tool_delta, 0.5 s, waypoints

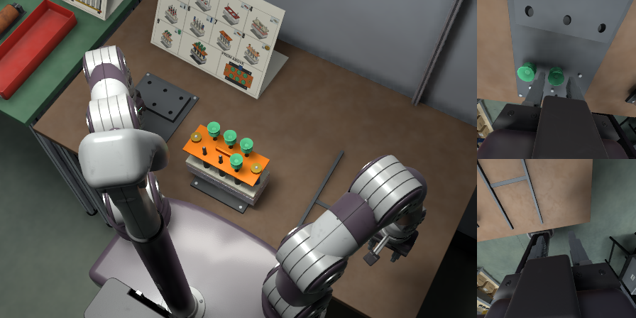R 295 1328 450, -1 100 -1, 86 0 -51, 46. L -360 1511 916, 0 100 -1, 86 -1 -52, 44. Base. Camera 1573, -3 89 46, 100 3 0

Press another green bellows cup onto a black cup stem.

R500500500 L501500527500500500500
